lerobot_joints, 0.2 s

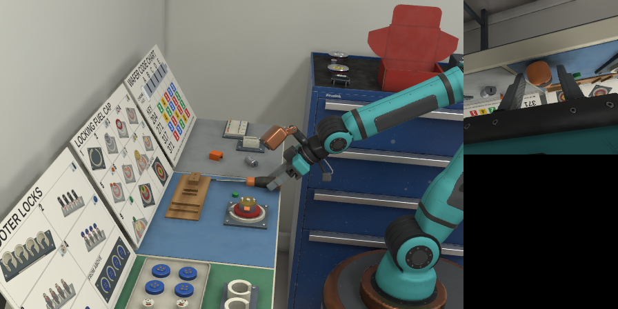R joints 7 -27 144 -17 20 22, 486 -78 823, 67 -19 -72, 27 96 0, 52. Camera 905 1481 1627, -17 -90 -41, -99 16 5
{"j1.pos": 7.4, "j2.pos": -27.4, "j3.pos": 144.1, "j4.pos": -17.0, "j5.pos": 20.1, "j6.pos": 21.9, "grip.pos": 47}

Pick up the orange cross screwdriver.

{"j1.pos": 7.5, "j2.pos": -27.4, "j3.pos": 144.1, "j4.pos": -16.9, "j5.pos": 20.2, "j6.pos": 21.7, "grip.pos": 11}
